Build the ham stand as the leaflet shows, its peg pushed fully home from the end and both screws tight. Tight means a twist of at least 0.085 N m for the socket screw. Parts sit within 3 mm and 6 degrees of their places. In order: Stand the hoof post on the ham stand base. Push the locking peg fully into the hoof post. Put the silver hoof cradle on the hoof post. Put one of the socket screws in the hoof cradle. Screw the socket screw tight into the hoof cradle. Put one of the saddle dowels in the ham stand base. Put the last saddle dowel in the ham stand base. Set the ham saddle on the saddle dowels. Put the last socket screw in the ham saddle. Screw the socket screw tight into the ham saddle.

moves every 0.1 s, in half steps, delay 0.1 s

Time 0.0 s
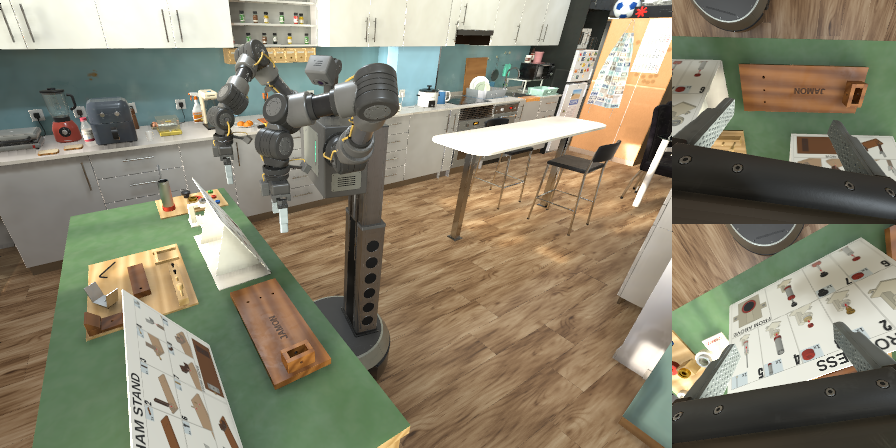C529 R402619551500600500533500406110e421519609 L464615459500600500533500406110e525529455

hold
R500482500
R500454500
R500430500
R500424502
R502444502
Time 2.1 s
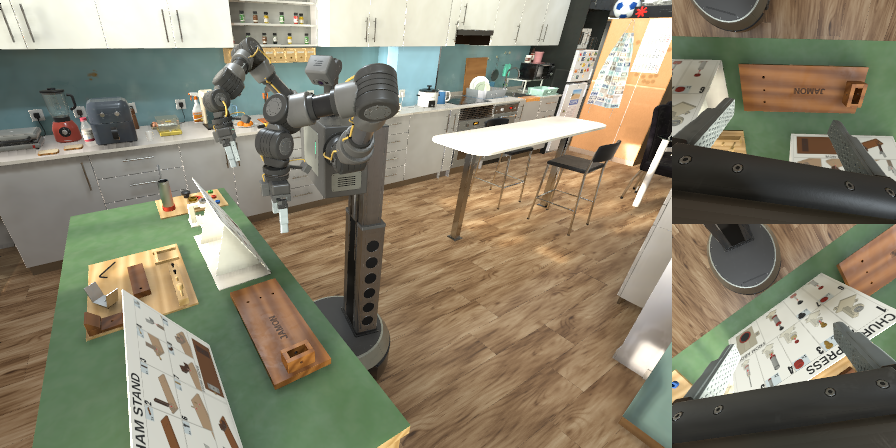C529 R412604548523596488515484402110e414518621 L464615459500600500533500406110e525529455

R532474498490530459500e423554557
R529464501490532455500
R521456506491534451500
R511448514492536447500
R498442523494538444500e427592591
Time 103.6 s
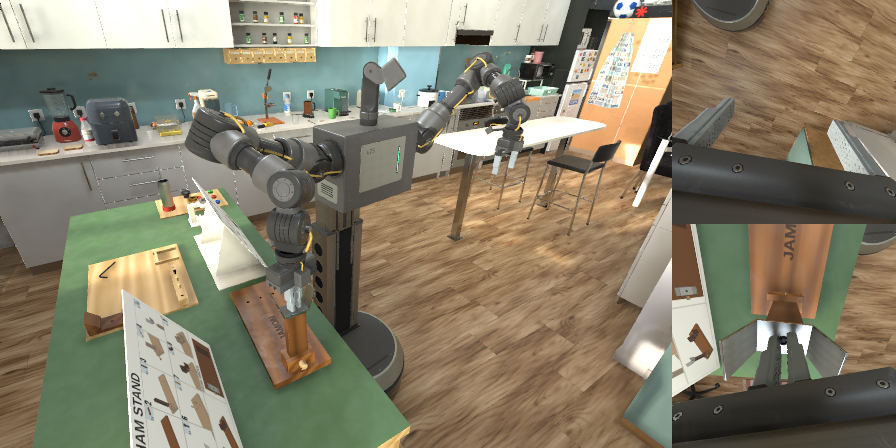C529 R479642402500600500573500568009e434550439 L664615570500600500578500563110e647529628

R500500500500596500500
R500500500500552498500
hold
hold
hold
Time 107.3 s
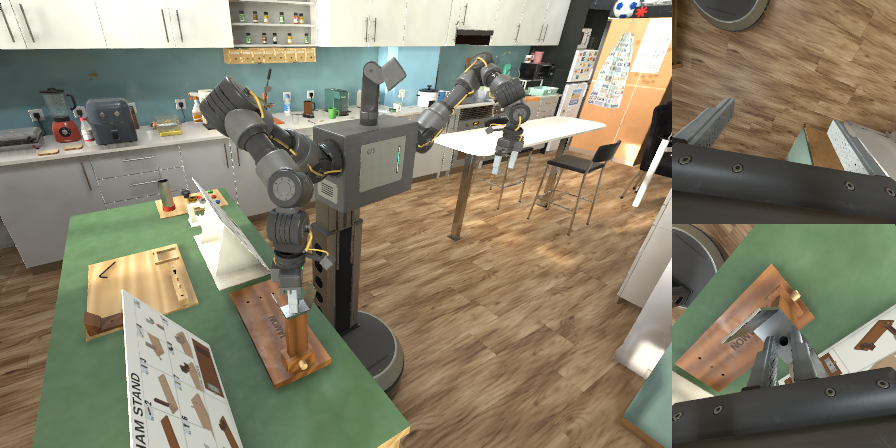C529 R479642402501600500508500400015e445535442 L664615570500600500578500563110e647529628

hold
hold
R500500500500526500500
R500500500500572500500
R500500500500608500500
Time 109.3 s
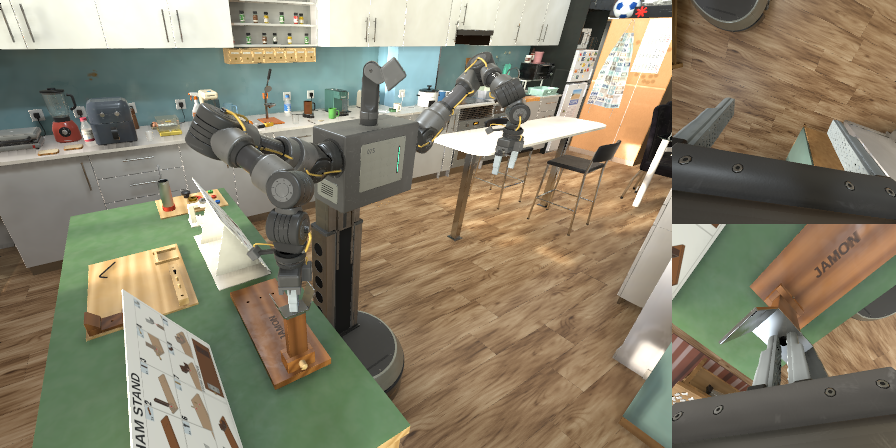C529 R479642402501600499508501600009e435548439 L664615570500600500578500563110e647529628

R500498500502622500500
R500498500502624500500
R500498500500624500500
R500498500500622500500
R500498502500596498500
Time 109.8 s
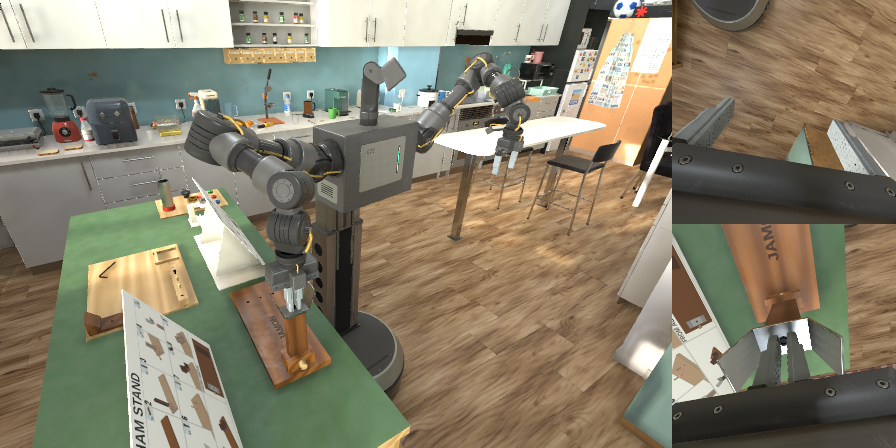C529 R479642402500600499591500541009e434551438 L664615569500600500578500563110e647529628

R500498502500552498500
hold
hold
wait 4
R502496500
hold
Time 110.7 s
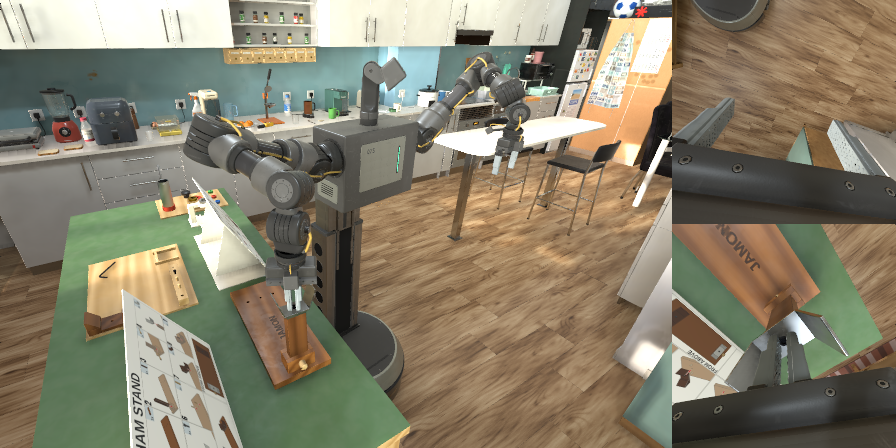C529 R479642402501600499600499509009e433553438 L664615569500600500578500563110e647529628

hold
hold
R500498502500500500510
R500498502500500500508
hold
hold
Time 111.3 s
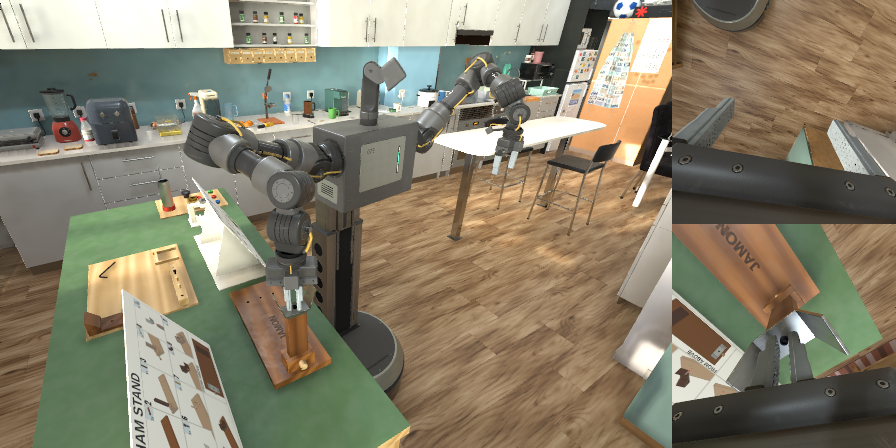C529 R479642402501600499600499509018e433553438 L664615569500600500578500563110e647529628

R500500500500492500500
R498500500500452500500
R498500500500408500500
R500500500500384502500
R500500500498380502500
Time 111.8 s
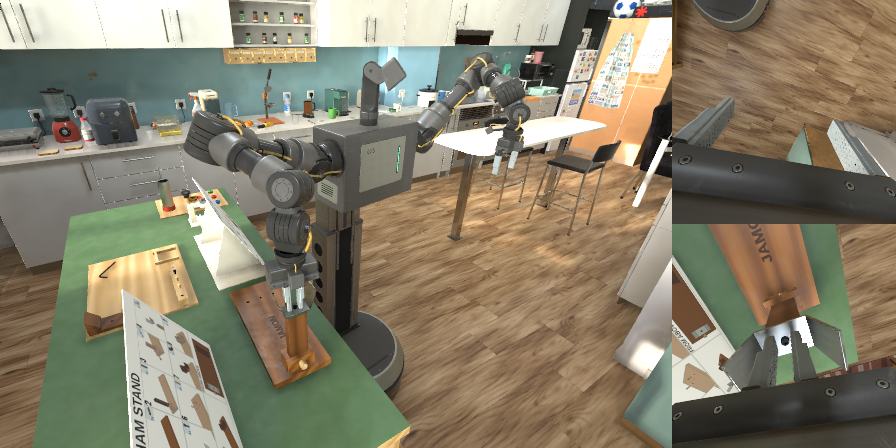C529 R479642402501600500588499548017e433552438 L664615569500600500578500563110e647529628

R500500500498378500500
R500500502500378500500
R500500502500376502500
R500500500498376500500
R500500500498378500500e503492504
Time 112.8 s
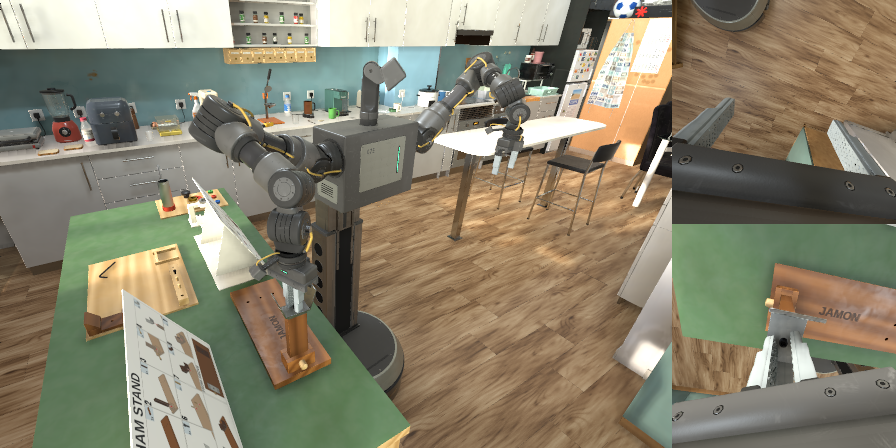C529 R479642402500600500412500548017e438544440 L664615570500600500578500563110e647529628

R500498500498376500500
R500500500500376500500
R500500500500378500500
R500500500500378500500
R500500500498376500500
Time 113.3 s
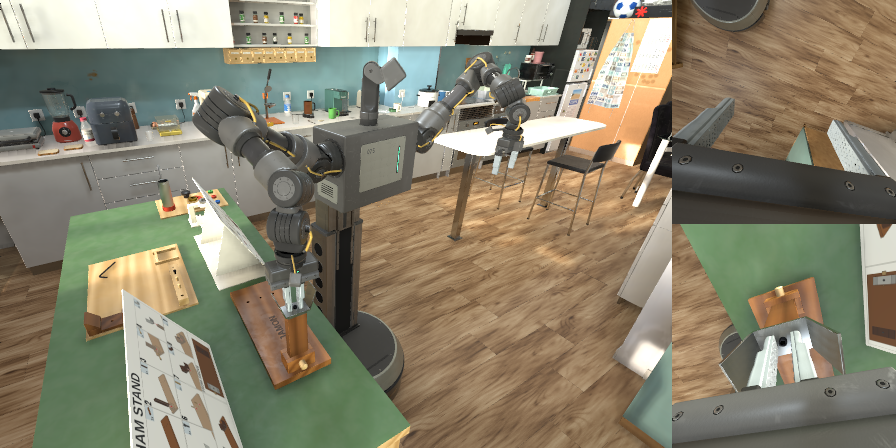C529 R479642402501600500415501447017e440540441 L664615570500600500578500563110e647529628

R500498500498376500500
R500498500498376500500
R500500500498386502483
R500500500500424500500
R500500500500468500500
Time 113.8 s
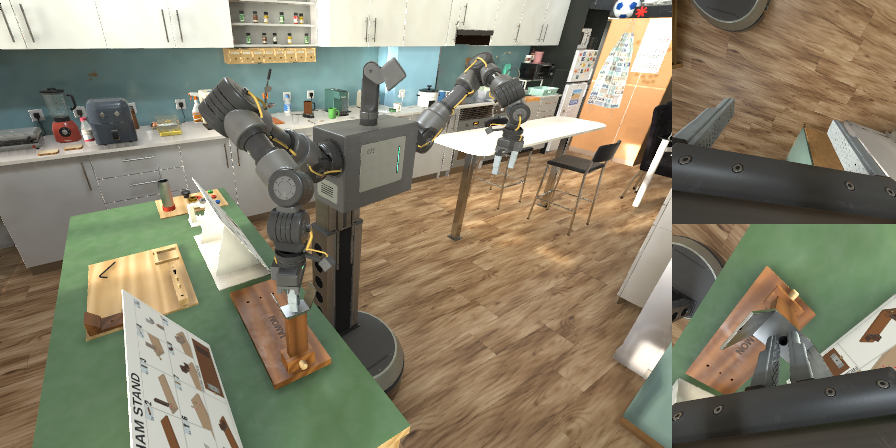C529 R480642402501600499502499400010e444536442 L664615570500600500578500563110e647529628

hold
R500500500500508500500
R500500500500548500500
R500500500502592500500
R500500500502616500500
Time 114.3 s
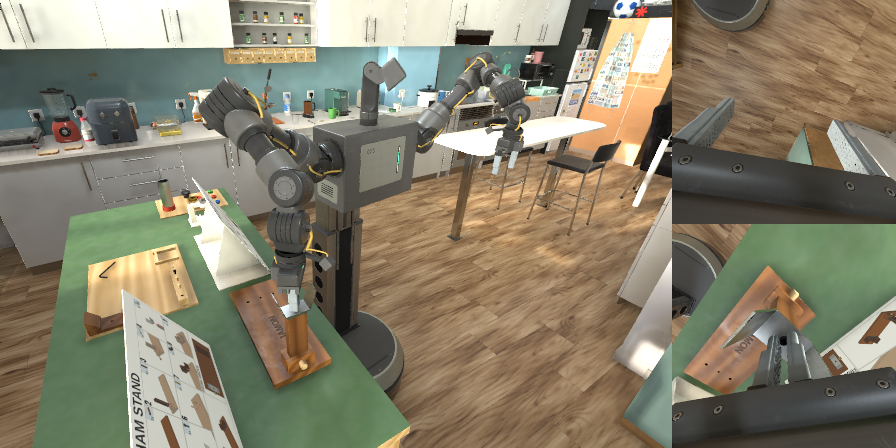C529 R479642402501600499488499401009e444536442 L664615570500600500578500563110e647529628

R500500500500622500500
R498500500500624500500
R500500500500624498500
R500500500500622498500
R500500500502622500500
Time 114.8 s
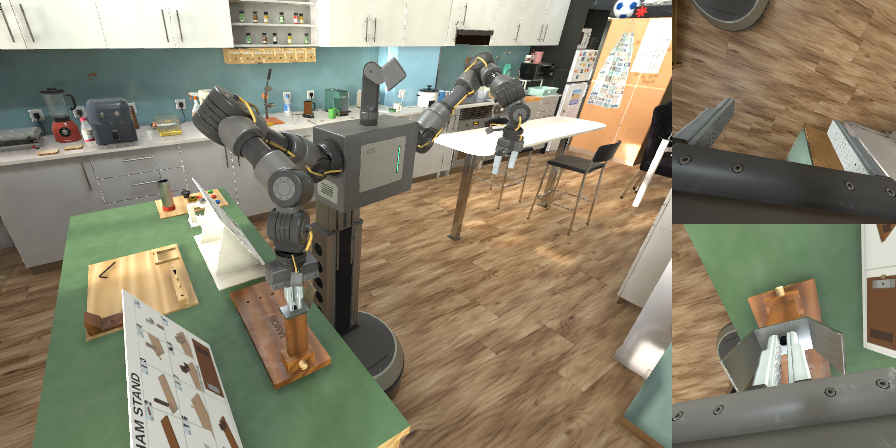C529 R479642402501600499407500463009e440540441 L664615570500600500578500563110e647529628

R500500500502622500500
R500500500500624500500
R500500502500622500500
R500500502500622498500
R500500500500624498500
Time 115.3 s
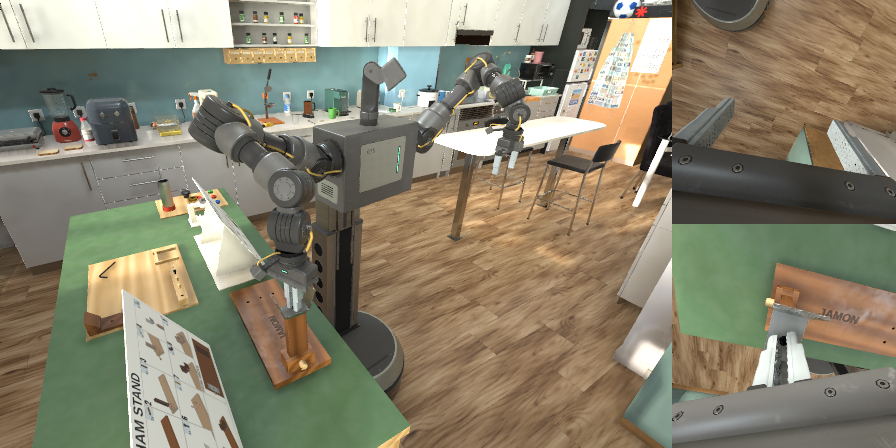C529 R479642402500600499422501563009e437544440 L664615570500600500578500563110e647529628

R500500500502624500500
R500500500502622500500
R500500500502622498500
R500500500500624498500
R500500500500624500500
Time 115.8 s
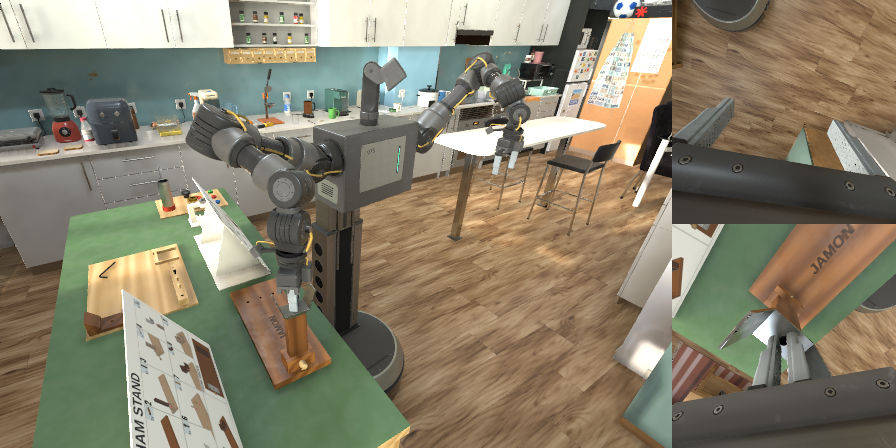C529 R479642402501600499518501598009e435548439 L664615570500600500578500563110e647529628

R500500500502624500500
R500498500502618500500
R500498500500592500500
R500500500500562500500
R500500500500546498500
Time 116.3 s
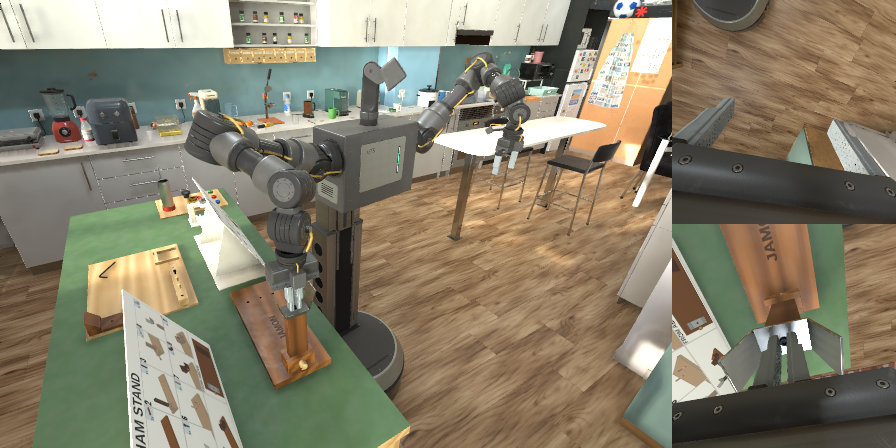C529 R479642402500600500590500544008e434551438 L664615569500600500578500563110e647529628

R500500500500490500500
hold
hold
hold
hold
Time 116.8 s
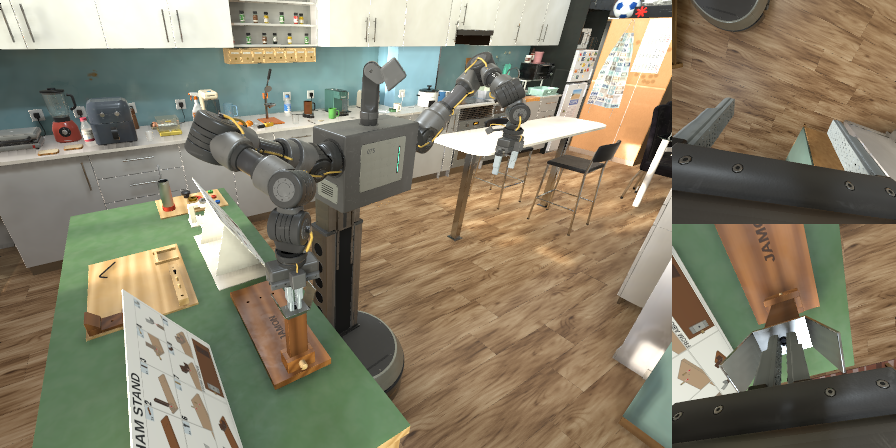C529 R479642402500600500590500544008e434551438 L664615570500600500578500563110e647529628

R498500500500500500510
R498500500500500500509
hold
R500500500
R500500500500492500500
R500498500500460500500
R500498500500428500500
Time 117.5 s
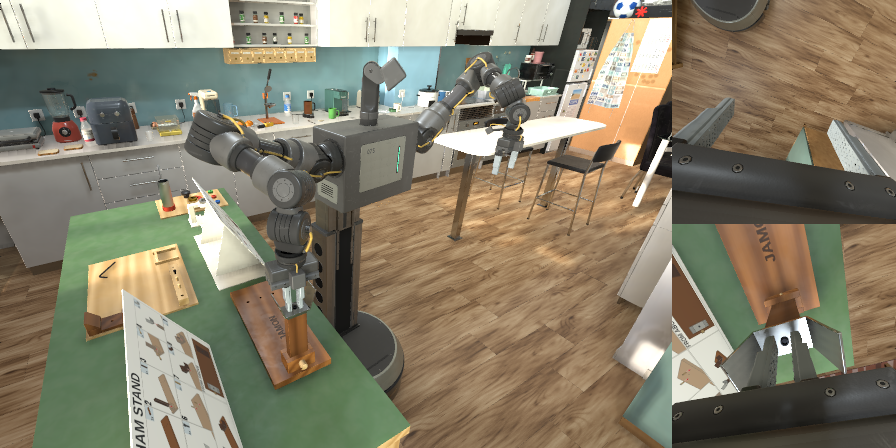C529 R479642402500600500589500546017e434551438 L664615570500600500578500563110e647529628

R500500500500410500500
R500500502500408500500
R500500502498406500500
R500500500498414500483
R500500500500446500500
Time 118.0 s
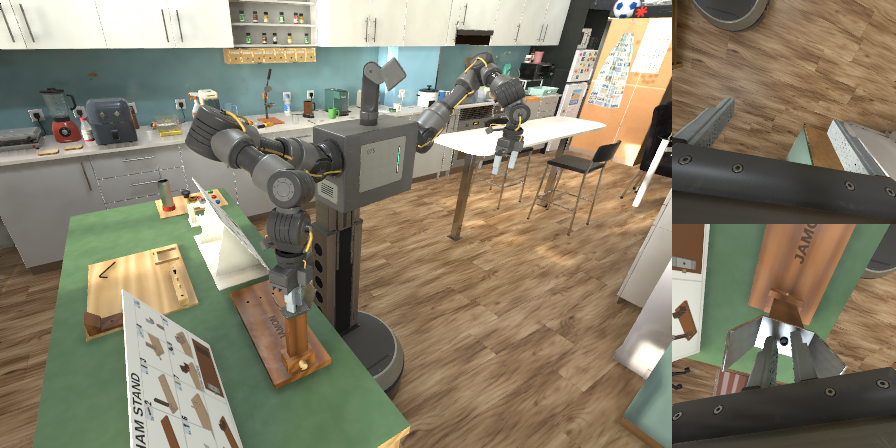C529 R479642402500600500537500593017e435549439 L664615570500600500578500563110e647529628

R500498500500478500500
hold
R500500500
hold
hold
hold
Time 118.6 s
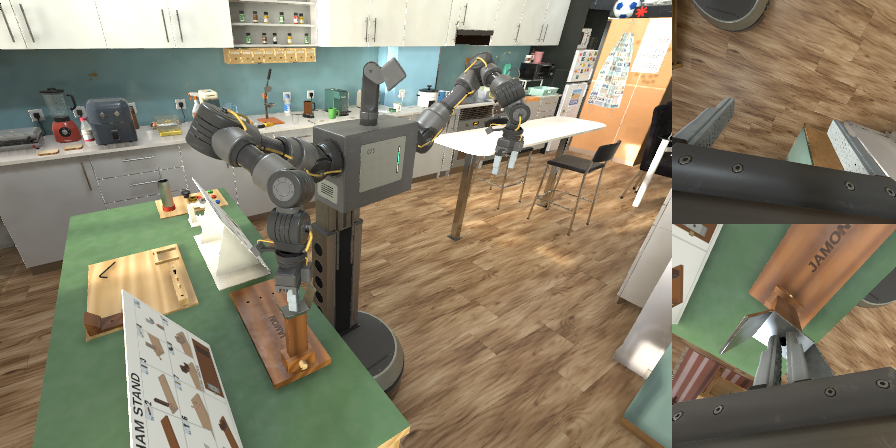C529 R479642402500600499514501599008e435548439 L664615570500600500578500563110e647529628

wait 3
R500502500
hold
hold
R500502500500520500500
R500502500500538500500
R500502500502548500500
R500500500500486500500
hold
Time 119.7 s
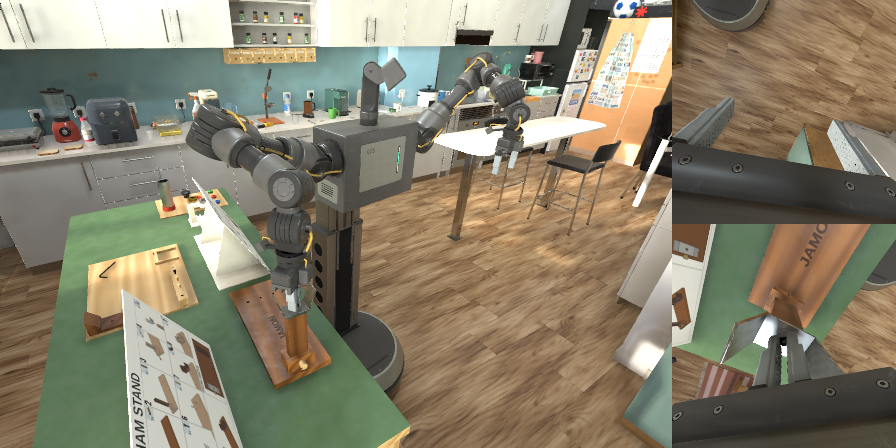C529 R479642402500600500534500594009e435548439 L664615570500600500578500563110e647529628

hold
hold
hold
R500500500500516500500
R500500500500530500500
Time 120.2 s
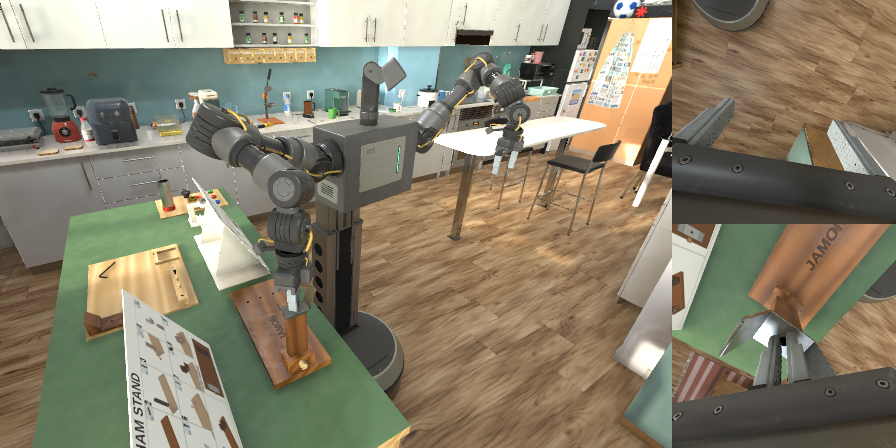C529 R479642402500600499520501598008e435548439 L664615570500600500578500563110e647529628

R500500500500526500500
hold
hold
hold
R500500500500502500510
R500500500500500500509
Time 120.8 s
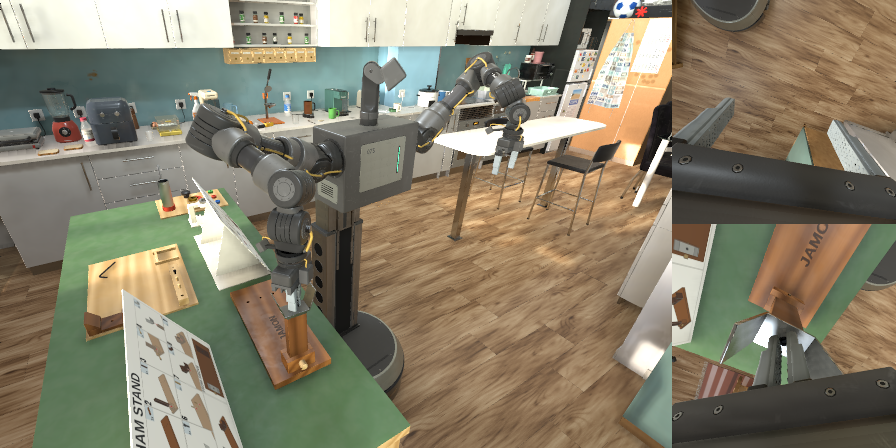C529 R479642402500600499533501594008e435548439 L664615570500600500578500563110e647529628

hold
hold
R500486500
R500464500
R500440500
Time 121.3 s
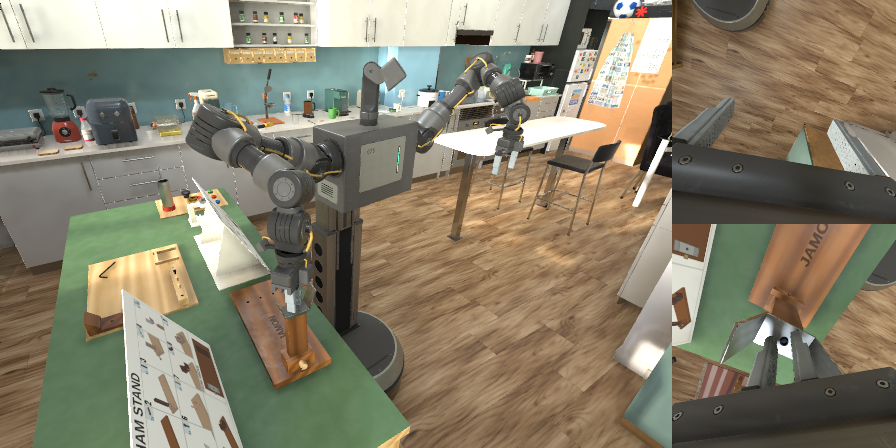C529 R479641402500600499533500594017e435548439 L664615569500600500578500563110e647529628

R500426500
R489426494500502500505e503458528
R464434482e502454532
R431460468e491472528
R402486455
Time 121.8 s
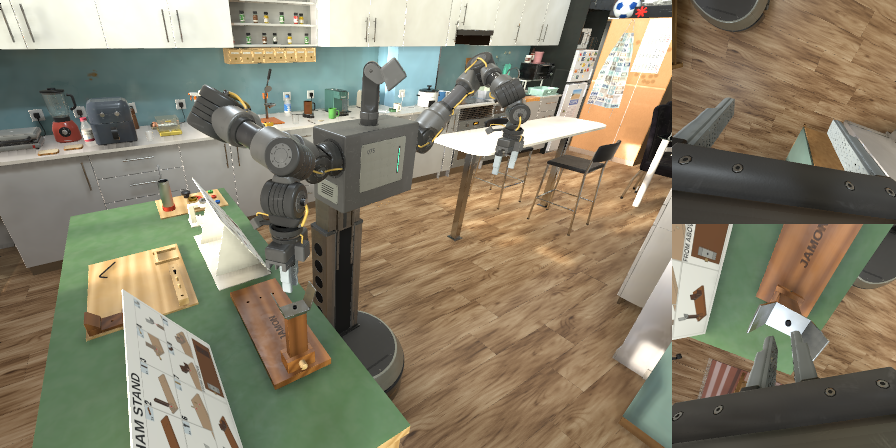C529 R477625401500600499534501594023e435539446 L664615570500600500578500563110e647529628

R383510453502502500500
R377524460
R373534475
R377542492498502502500
R387548507498504502500
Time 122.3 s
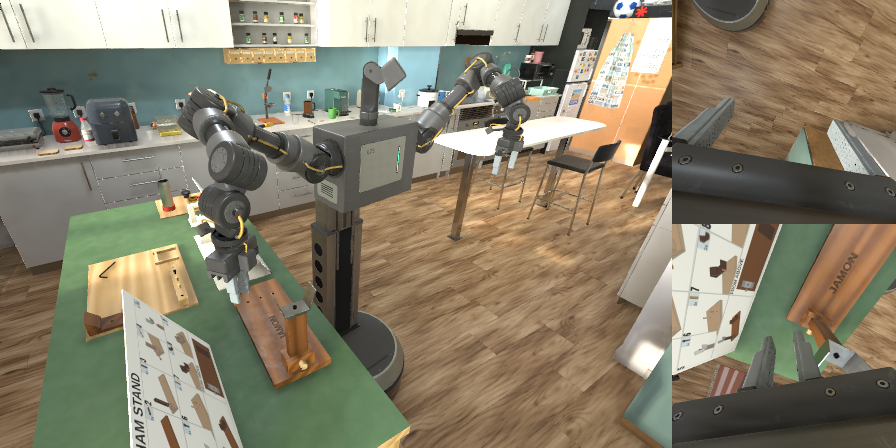C529 R449626391501600500534499594022e428542449 L664615569500600500578500563110e647529628

R406550518
R414554528500502502500
R418562540500502502500
R420568552500504502500e451526544
R424572563e454518549
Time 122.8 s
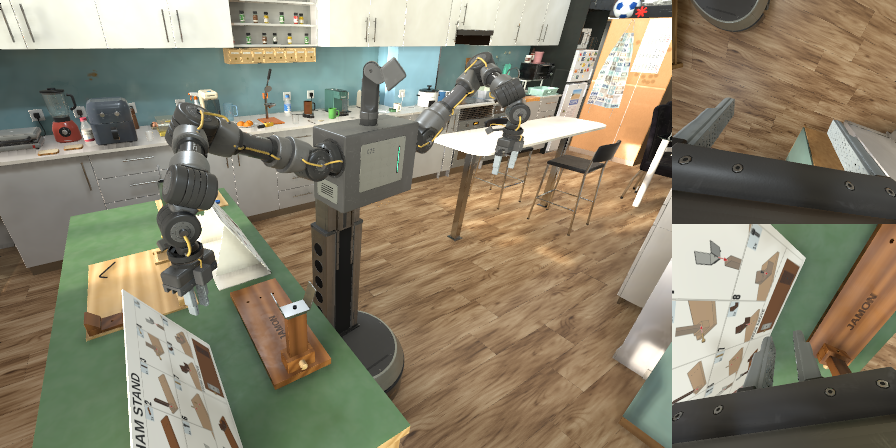C529 R424639396501600500537500593022e415552455 L664615569500600500578500563110e647529628

R438564560
R457550551500502500500
R474530533
R488514514
hold
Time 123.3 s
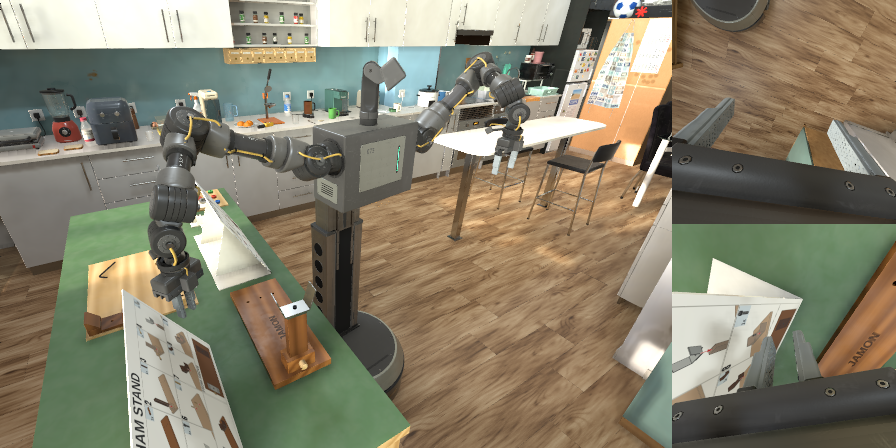C529 R411653409501600500539500592022e407555465 L664615570500600500578500563110e647529628

hold
hold
B499500500
B492500500
B479500500
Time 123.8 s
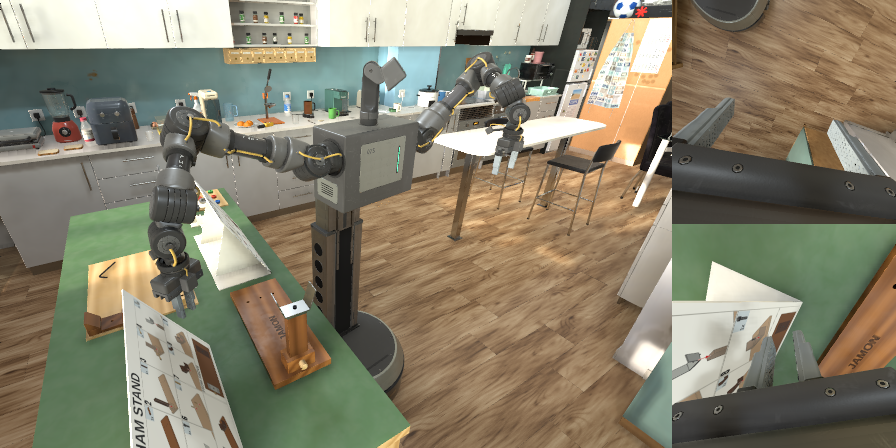C529 R410654410501600500539500592022e406555465 L664615570500600500578500563110e647529628

B464500501
B452500501
B445500501
B443500501
B445500501
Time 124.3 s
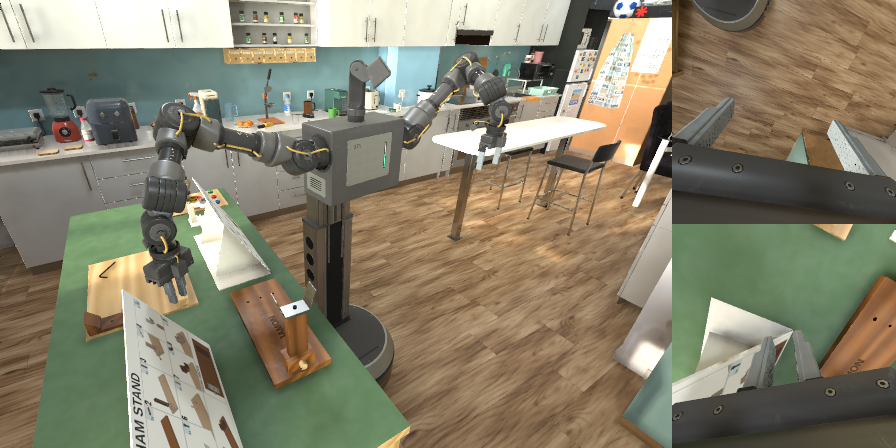C529 R397654426501600500539500592022e394555481 L651615585500600500578500563110e634529644

B451500501
B464500500
B478500500
hold
R507502493500500502500
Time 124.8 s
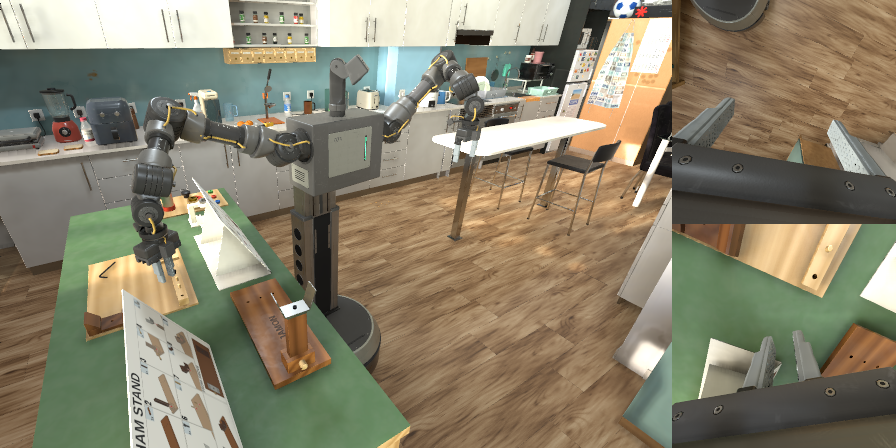C529 R383654444501600500538500592022e379555498 L636614604500600499577500563110e620529662

hold
hold
hold
hold
hold
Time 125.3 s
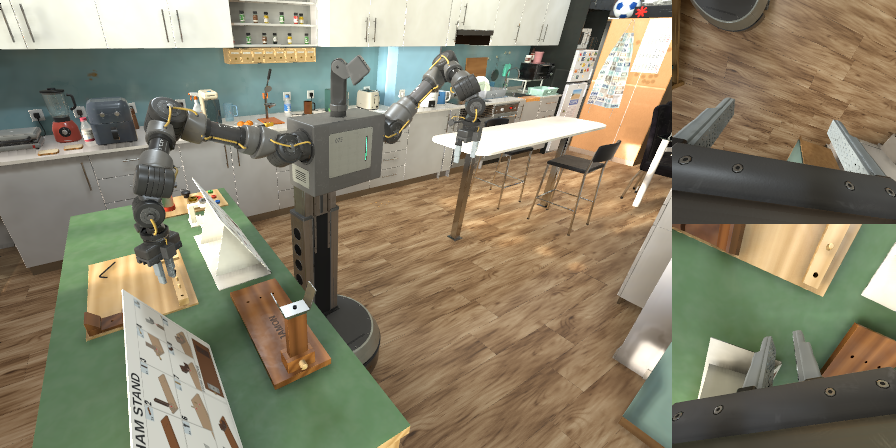C529 R383654443500600500538500592022e379555498 L637615603500600500577500563110e620529662

hold
hold
hold
hold
R489512518
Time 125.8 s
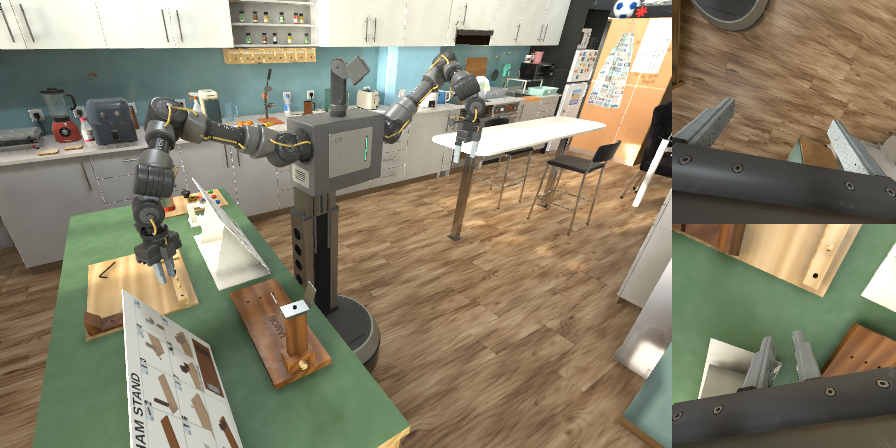C529 R383654443500600500538500592022e379555498 L637615603500600500577500563110e620529662

R480528534500502500500
R469546555
R464558568500504500500
R466564580
R472564578500502500500
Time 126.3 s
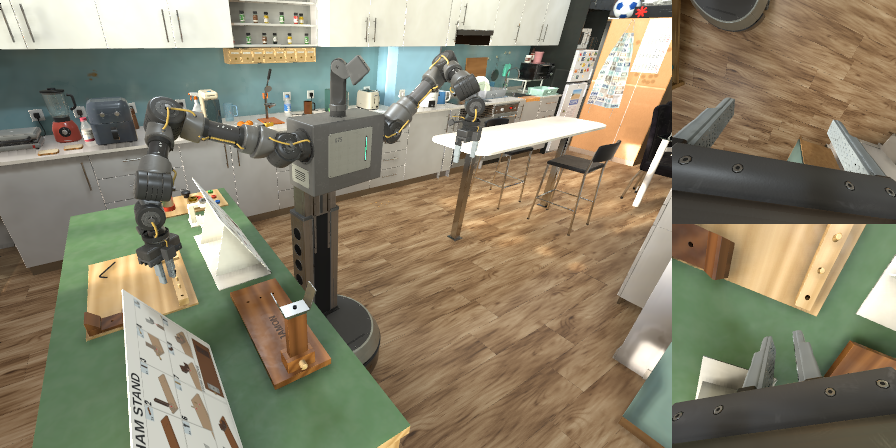C529 R378662453500600500540500592022e376556504 L637615603500600500577500563110e620529662

R481556573500502500500
R488548565
R494538554500502500500
R497530541500502500500
R500516522
